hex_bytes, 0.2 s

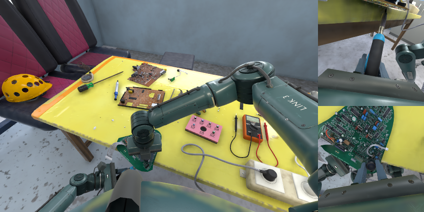R -49 533 252, 0 100 0, 99 0 15, 26. L -122 672 239, 89 34 30, 31 1 -95, 27. Base. Head -10 45. Camera 1163, 0 71 71, 100 0 0

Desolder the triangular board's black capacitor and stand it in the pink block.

800800800800800800FCD80D804801800800800FF5800800800800800
